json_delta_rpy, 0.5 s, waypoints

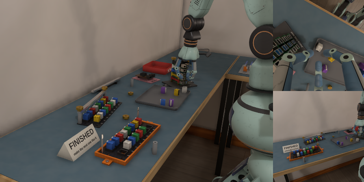R 315 -166 86, 4 -6 -100, 7 100 -5, 28, tips 0 -22 147, 19 11 147, -19 11 146. Base. Camera -42 1105 465, 41 -85 -34, -89 -45 5

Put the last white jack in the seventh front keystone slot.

{"arm": {"position": {"x": 1.1, "y": 1.0, "z": -50.1}, "rotation": {"roll": -0.4, "pitch": -0.1, "yaw": -0.4}, "thumb": {"thumb_x": 0.0, "thumb_y": -0.1, "thumb_z": 0.0}, "index": {"index_x": 0.0, "index_y": 0.3, "index_z": 0.2}, "middle": {"middle_x": 0.3, "middle_y": -0.2, "middle_z": 0.2}}, "base": {"forward": 0.1, "left": 0.0, "turn_left": 0.0}}
